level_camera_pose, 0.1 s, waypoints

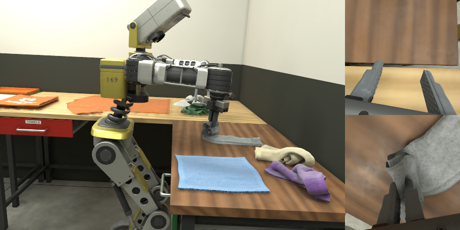R 195 318 1234, -9 99 8, 70 12 -70, 8. L 177 265 1564, -8 88 -46, -98 0 19, 55. Base. Camera 1184, 1 22 97, 100 -5 0
R549579558491599508570512430008 L544566641492588454402500519055 B500500500

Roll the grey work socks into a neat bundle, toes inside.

R551580556476595519573531439007 L544566641492589454402500518055
